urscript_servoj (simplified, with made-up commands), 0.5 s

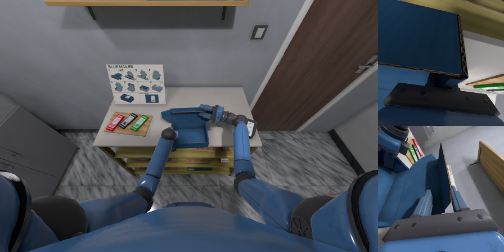R joints 7 17 80 82 -72 18, 637 -74 1027, 44 89 -9, 17 1 98, 45. L joints -16 8 87 -11 -64 20, 593 114 827, 54 3 -84, -5 100 0, 13. Torso joints 713. Base. Head 0 55. Camera 101 0 1628, 57 0 -82, 0 -100 0
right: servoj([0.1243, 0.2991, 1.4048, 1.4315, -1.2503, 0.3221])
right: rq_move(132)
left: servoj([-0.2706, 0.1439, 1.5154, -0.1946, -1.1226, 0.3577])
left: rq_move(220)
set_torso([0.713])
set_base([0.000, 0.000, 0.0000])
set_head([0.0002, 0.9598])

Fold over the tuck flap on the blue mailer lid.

right: servoj([0.1200, 0.3306, 1.4518, 1.3063, -1.3124, 0.6230])
right: rq_move(119)
left: servoj([-0.2691, 0.1480, 1.5037, -0.1937, -1.1162, 0.3555])
left: rq_move(233)
set_base([0.000, 0.000, -0.0002])
set_head([0.0015, 0.9599])
